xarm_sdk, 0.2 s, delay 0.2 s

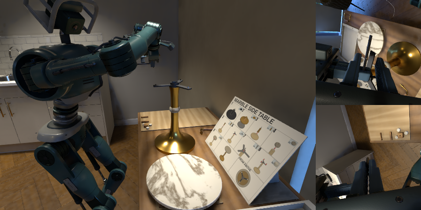R 394 125 446, -12 68 -72, 14 -71 -69, 5. L 342 141 473, 13 -70 -70, -11 69 -71, 26. Base. Camera 496 -785 559, -8 93 -35, 100 8 -4
right.set_servo_cartesian([394.2, 125.4, 446.0, -136.5, -0.8, 10.5])
right.set_gripper_position(35)
left.set_servo_cartesian([341.9, 141.5, 472.8, -134.7, 0.7, -170.1])
left.set_gripper_position(199)
base.move(0.0, 0.0, 0.0)

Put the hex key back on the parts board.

right.set_servo_cartesian([394.8, 125.4, 445.9, -136.2, -0.7, 10.5])
right.set_gripper_position(0)
left.set_servo_cartesian([345.9, 121.0, 451.7, -134.7, 0.6, -170.1])
